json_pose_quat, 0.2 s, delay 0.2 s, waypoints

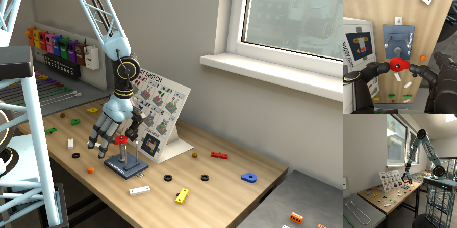R 281 -371 108, 14 7 -99, -38 92 1, 44, tips 0 -36 158, 30 95 176, 0 31 160, -30 95 177. Camera -610 -166 636, 83 -37 -43, -39 -92 3
{"arm": {"position": [0.281, -0.371, 0.108], "rotation": [0.074, -0.194, 0.978, 0.020], "gripper": 0.044, "thumb": [0.000, -0.036, 0.158], "index": [0.030, 0.095, 0.176], "middle": [0.000, 0.031, 0.160], "ring": [-0.030, 0.095, 0.177]}}

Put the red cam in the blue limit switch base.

{"arm": {"position": [0.282, -0.371, 0.079], "rotation": [0.085, -0.198, 0.976, 0.016], "gripper": 0.030, "thumb": [0.000, -0.030, 0.156], "index": [0.030, 0.094, 0.176], "middle": [0.000, 0.022, 0.157]}}
